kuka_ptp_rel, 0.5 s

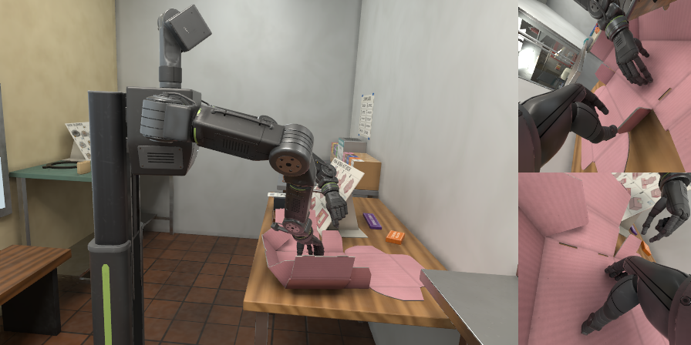R joints 83 13 -138 88 8 -20 98, 482 8 13, 3 3 -100, 64 77 4, 81, tips 12 -12 103, 18 89 104, 3 90 105, -11 90 102, -24 88 86. L joints 82 26 -124 53 -9 44 65, 609 121 100, 20 -18 -96, 5 98 -17, 13, tips 13 -21 104, 13 -56 105, 5 -37 62, -8 -34 55, -18 -33 50. Torso joints 785. Base. Camera 234 -1055 503, 8 98 -19, 100 -7 4

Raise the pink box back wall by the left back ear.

R: GRIP(73.6)
R: SET_thumb({thumb_x 1.1, thumb_y 2.1, thumb_z 0.2})
L: PTP_REL {A1 -5.95, A2 -3.59, A3 2.07, A4 -9.05, A5 0.60, A6 2.75, A7 -3.41}
L: GRIP(16.1)
L: SET_thumb({thumb_x -0.9, thumb_y 3.2, thumb_z 1.2})
L: SET_index({index_x -0.9, index_y -4.0, index_z 1.2})
